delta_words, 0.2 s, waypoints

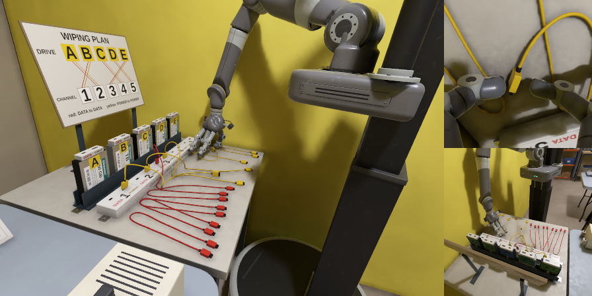R -16 434 1012, -4 100 -5, -63 -6 -78, 26, tips 0 -26 158, 30 124 158, 0 24 160, -30 123 158. Base. Camera 454, 3 39 92, 100 -8 0

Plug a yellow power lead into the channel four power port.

R right 3 up 11 away 4 tipaway 0 open 4t500498500i500501499m500502500r500501499 B500500500
